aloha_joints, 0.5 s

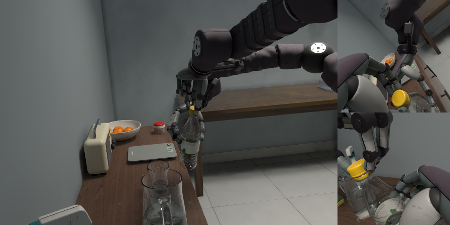R joints 14 48 37 69 16 62 -31, 626 0 1021, -49 53 -69, 65 75 12, 49, tips 17 9 140, 20 73 141, 3 74 140, -12 72 136, -28 68 120. L joints -41 12 -13 108 -17 20 -4, 602 14 1124, 24 -8 -97, -75 62 -24, 26, tips 15 -20 140, 24 -63 140, 5 -59 140, -9 -36 57, -23 -36 51. Torso joints 482. Camera 115 723 1358, 61 -74 -27, -78 -62 -6
[-0.716, 0.207, -0.218, 1.882, -0.305, 0.352, -0.076, 0.23, 0.015, -0.020, 0.140, 0.024, -0.063, 0.140, 0.005, -0.059, 0.140, -0.009, -0.036, 0.057, -0.023, -0.036, 0.051, 0.240, 0.834, 0.651, 1.202, 0.271, 1.082, -0.543, 0.43, 0.017, 0.009, 0.140, 0.020, 0.073, 0.141, 0.003, 0.074, 0.140, -0.012, 0.072, 0.136, -0.028, 0.068, 0.120, 0.482]

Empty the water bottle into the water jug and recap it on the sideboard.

[-0.714, 0.212, -0.218, 1.880, -0.300, 0.357, -0.073, 0.36, 0.015, -0.013, 0.140, 0.024, -0.069, 0.140, 0.006, -0.070, 0.141, -0.009, -0.033, 0.068, -0.022, -0.033, 0.061, 0.239, 0.834, 0.651, 1.200, 0.270, 1.084, -0.542, 0.30, 0.018, 0.042, 0.133, 0.020, 0.053, 0.136, 0.004, 0.063, 0.138, -0.012, 0.068, 0.135, -0.028, 0.069, 0.120, 0.482]
